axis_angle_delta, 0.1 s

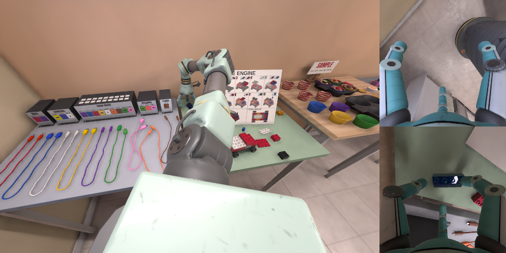R 175 -780 31, -3 0 -100, -17 98 0, 75, tips 0 -43 146, 43 22 143, -38 22 146. L 269 411 229, 0 0 -100, 26 -97 0, 142, tips 0 82 147, 71 -41 147, -71 -41 147. Base. Head -80 45. Camera 35 -76 528, 12 -70 -71, -98 -17 0

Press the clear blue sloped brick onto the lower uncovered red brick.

right position: 0.4 0.1 -1.3; rotation: -0.07 -0.97 0.23 1.8; gripper: 5.6; thumb: 0.0 0.2 0.0; index: -1.1 -0.3 0.0; middle: 0.3 -0.2 0.0
left position: 0.0 -0.2 0.1; rotation: 0.98 0.02 -0.19 0.1
base: 0.0 0.0 0.0
